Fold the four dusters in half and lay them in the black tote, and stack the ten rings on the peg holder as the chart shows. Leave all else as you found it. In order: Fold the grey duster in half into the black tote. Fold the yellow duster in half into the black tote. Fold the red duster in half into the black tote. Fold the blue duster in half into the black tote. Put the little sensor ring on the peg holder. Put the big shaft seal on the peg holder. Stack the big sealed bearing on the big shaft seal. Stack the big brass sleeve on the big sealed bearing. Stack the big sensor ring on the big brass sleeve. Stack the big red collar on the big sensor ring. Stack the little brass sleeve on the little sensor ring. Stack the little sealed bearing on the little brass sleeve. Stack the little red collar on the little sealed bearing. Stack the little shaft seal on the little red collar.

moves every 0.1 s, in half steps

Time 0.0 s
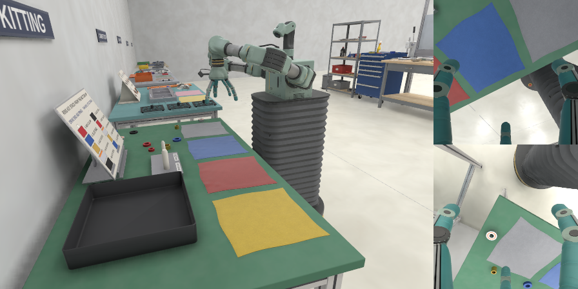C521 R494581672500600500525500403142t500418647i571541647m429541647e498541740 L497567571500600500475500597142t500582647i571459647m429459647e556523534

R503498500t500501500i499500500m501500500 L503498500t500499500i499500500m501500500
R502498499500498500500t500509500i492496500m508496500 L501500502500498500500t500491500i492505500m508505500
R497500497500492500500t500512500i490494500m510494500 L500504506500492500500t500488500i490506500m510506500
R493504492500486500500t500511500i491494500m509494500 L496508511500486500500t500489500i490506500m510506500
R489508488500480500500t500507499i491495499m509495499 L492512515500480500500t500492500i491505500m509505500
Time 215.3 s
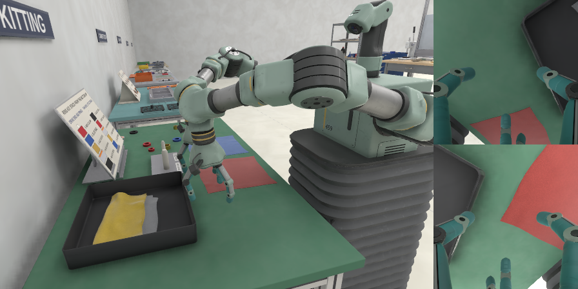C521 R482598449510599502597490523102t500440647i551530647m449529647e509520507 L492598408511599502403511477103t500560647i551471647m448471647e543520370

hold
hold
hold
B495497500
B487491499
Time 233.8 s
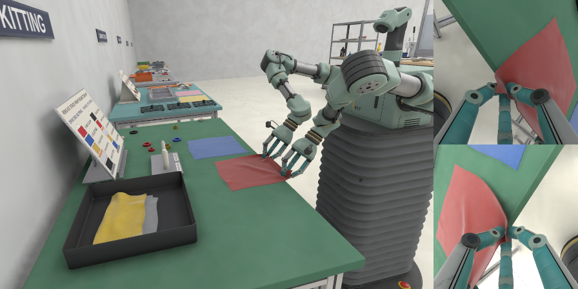C521 R546620509439578486576562518002t500490648i508505649m493505649e561527565 L557620470439578486424438482000t500508647i506495648m496495648e593525427

hold
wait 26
R503494500 L500494500
R501492502 L500490500
R500486500e503488500 L497486500
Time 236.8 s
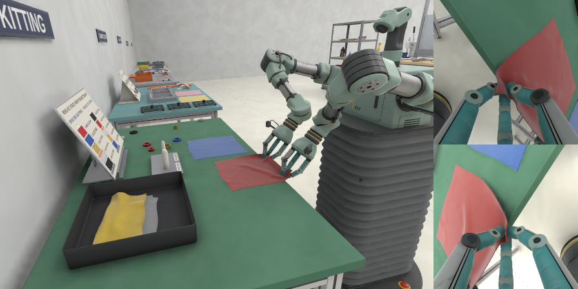C521 R546620509439578486576562518002t500490648i508505649m493505649e561526565 L556620470439578486424438482000t500508647i506495648m496495648e594525427

R500482500502500499500 L497482500
R499476498 L494478500499500498500
R497474500500500497500 L493474498500500497500
R494470500500500497500 L490468498500500497500
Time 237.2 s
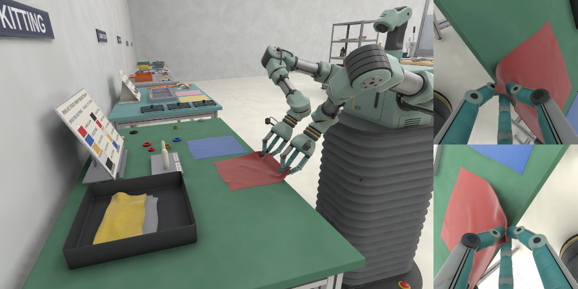C521 R545616509440579486577561518002t500490648i508505649m493505649e562523566 L555616469440579486423439482000t500508647i506495648m496495648e595522426

R492464499502500496500 L486464496500500497500
R489460496502502496500 L483458496500500494500
R485454495500502494500 L480454496e521468490
R480450496500500494500 L480450496502500496500e522466492
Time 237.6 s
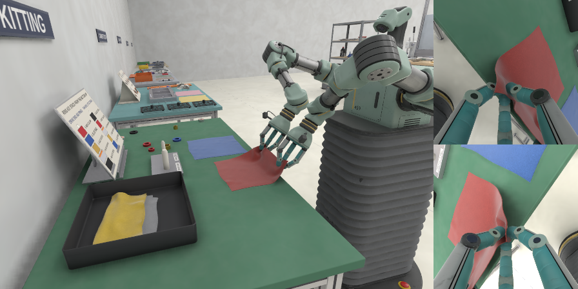C521 R542609508443581487579559518002t500490648i508505649m493505649e564518569 L552609468443581486421441482000t500508648i506495648m495495648e598517424

R478446496500500494500 L478446496502500496500
R475444495500500494500e517466517 L476444494502500493500
R475444495502500493500 L475444493502500493500
R475444493 L475444493502500493500
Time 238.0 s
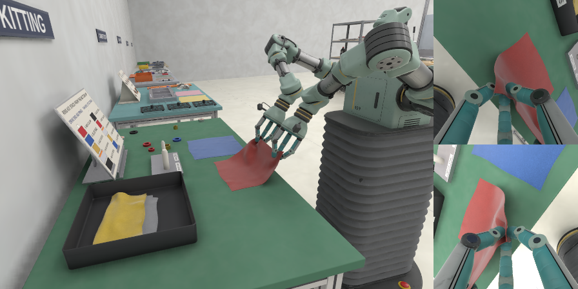C521 R538599507446583488581555519002t500490648i508505649m493505649e567511573 L547599467446583487419444481000t500508647i506495648m495495648e603511422

R475442493500500494500 L476442494500500494500
R475442495500500494500 L475444495500500494500
R475442495502500493500 L475444495500500494500e514476504
R478442496 L478442496502500493500e514476504
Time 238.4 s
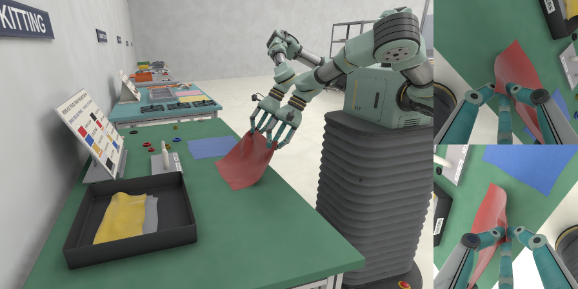C521 R533589506450586488583552519002t500490648i508505649m493505649e570507575 L542589466449585488417448481000t500508647i506495648m495495648e607506422

R479440494502500496500 L479438494
R483436496502500496500 L482434495502500496500
R483432496500500494500 L485432495502500496500
R487428498500500494500 L487428498500500494500
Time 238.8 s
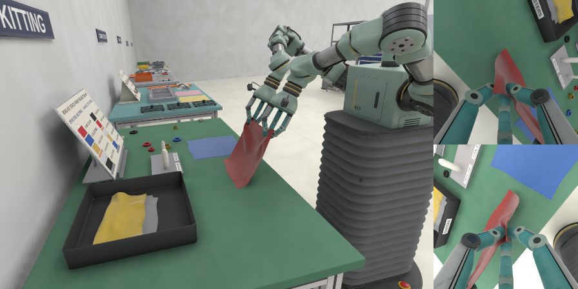C521 R529577505452587489585549520002t500490648i508505649m493505649e573502576 L538577465452587489415451480000t500508647i506495648m496495648e610501422

R489424499502500496500 L490426498500500494500
R492424499502500496500 L492424499
R492424499502500496500 L492424499500500497500
R492424497 L492424497502500496500
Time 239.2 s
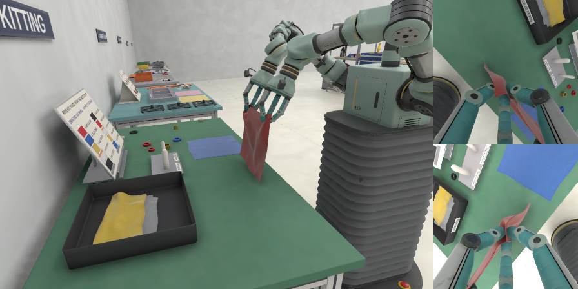C521 R527563505455589490586546520002t500490648i508505649m493505649e577497576 L536563465454588489414453480000t500508647i506495648m495495648e613496424

R492424497502500496500 L490424498502500496500
R490424498 L490424498502500496500
R490424498502500496500 L492426499499500496500
R493432498500500497500 L494432500500500497500
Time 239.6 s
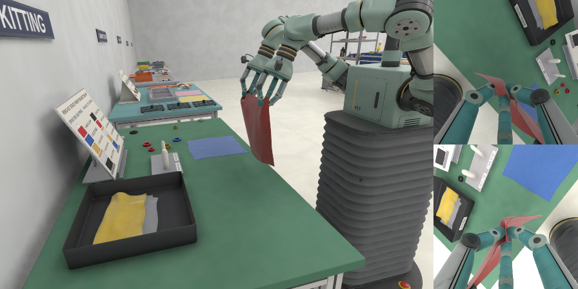C521 R525550504457590490588544521002t500490648i508505649m493505649e580493574 L534550464457590490412456480000t500508647i506495648m495495648e615492427

R494442500500500497500 L494444500500500497500
R497458500 L496456498
R497468500 L497468500
R500480500 L500480500
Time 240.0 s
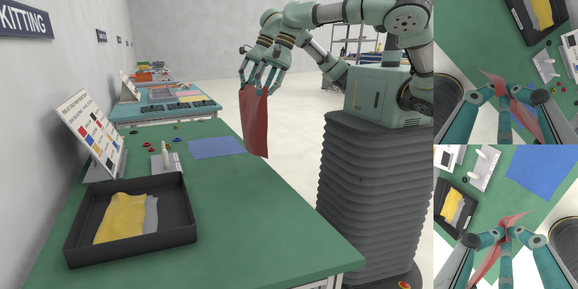C521 R524542504458590490588543521002t500490648i508505649m493505649e582491572 L533542464458590490412457480000t500508647i506495648m495495648e616490430

hold
R503496500500500500500 L503496500502500499500
hold
hold
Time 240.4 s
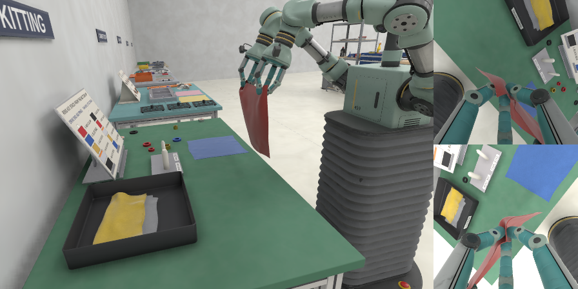C521 R524542504459590490588543521002t500490648i508505649m493505649e582490572 L533542464459591491412458480000t500508647i506495648m495495648e616490430

hold
hold
hold
B502501500
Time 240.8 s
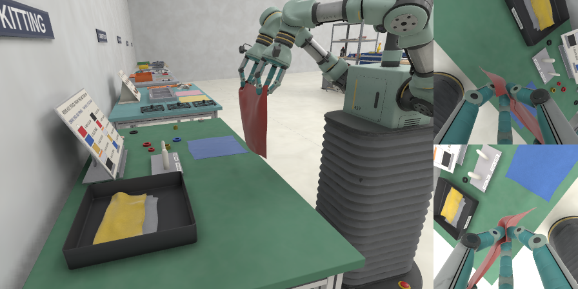C521 R524542504459590490588543521002t500490648i508505649m493505649e582490572 L533542464459591491412458480000t500508647i506495648m495495648e616490430

B507505500
B516512500
B524518500
R495502488502500499500 B532523500
